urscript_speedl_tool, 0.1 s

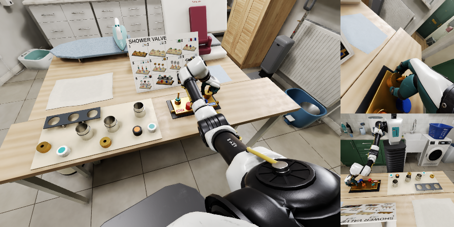R 226 569 615, 0 100 0, 97 0 25, 38, tips 16 20 124, 24 73 125, 6 74 125, -10 43 56, -22 41 51. Base. Camera 630, 2 78 63, 100 -2 0

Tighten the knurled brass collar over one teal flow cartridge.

speedl(in_tool([0.000, 0.000, 0.000, 0.00, 0.00, 1.07]), a=5)
rq_move(193)
set_thumb([-0.004, -0.049, 0.020])
set_index([0.005, 0.026, 0.010])
set_middle([0.000, 0.031, 0.010])
set_ring([0.000, 0.000, 0.000])
set_little([0.000, 0.000, 0.000])
set_base([0.000, 0.000, 0.00])
